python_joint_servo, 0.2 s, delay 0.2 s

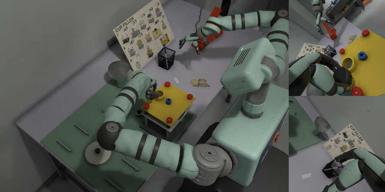R joints 80 100 -81 115 -112 49 -160, 487 -369 1001, -1 0 -100, 98 17 -1, 81, tips 13 -10 103, 18 89 104, 3 90 105. L joints 98 49 -83 105 110 -51 13, 464 -8 1004, 1 1 -100, -26 97 0, 38, tips 13 -13 105, 20 -64 105, 5 -64 105. Torso joints 248. Base. Camera -29 643 1993, 40 -49 -78, -78 -62 -1
right.servo_j([1.402, 1.749, -1.412, 2.013, -1.962, 0.855, -2.800])
right.gripper.move(0.081)
right.move_thumb(0.013, -0.010, 0.103)
right.move_index(0.018, 0.089, 0.104)
right.move_middle(0.003, 0.090, 0.105)
left.servo_j([1.704, 0.863, -1.454, 1.824, 1.921, -0.882, 0.222])
left.gripper.move(0.038)
left.move_thumb(0.013, -0.013, 0.105)
left.move_index(0.020, -0.064, 0.105)
left.move_middle(0.005, -0.064, 0.105)
torso.move(0.248)
base.move(0.000, 0.000, 0.000)

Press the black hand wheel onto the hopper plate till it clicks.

right.servo_j([1.403, 1.749, -1.411, 2.013, -1.964, 0.856, -2.799])
left.servo_j([1.747, 0.721, -1.527, 1.937, 1.626, -0.814, 0.589])
left.gripper.move(0.024)
left.move_thumb(0.016, -0.045, 0.095)
left.move_index(0.018, -0.047, 0.101)
left.move_middle(0.005, -0.048, 0.100)
